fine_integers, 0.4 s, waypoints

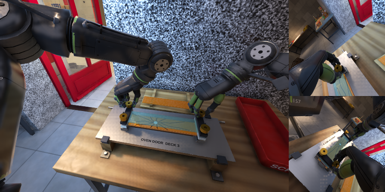R 440 -132 134, 1 0 -100, -25 97 0, 17, tips 18 32 123, 24 64 125, 5 65 125, -10 42 56, -22 41 51. L 440 139 133, -1 -1 -100, -5 -100 1, 19, tips 15 -30 124, 24 -64 125, 6 -63 125, -10 -42 56, -22 -42 51. Base. Camera 106 15 430, 79 15 -59, 18 -98 0
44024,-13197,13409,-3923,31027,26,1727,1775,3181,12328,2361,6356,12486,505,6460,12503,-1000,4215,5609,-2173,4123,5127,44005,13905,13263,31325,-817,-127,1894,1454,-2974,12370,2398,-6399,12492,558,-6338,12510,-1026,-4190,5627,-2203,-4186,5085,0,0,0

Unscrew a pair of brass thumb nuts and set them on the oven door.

44162,-13148,13409,-7470,30461,184,272,1322,5474,11430,2170,5080,12043,605,4937,11898,-1059,4264,5555,-2148,4157,5078,44189,13869,13374,31326,2786,-126,432,1942,-5631,11365,2218,-5255,12124,522,-5019,11886,-1007,-4177,5649,-2169,-4193,5062,12,1,1
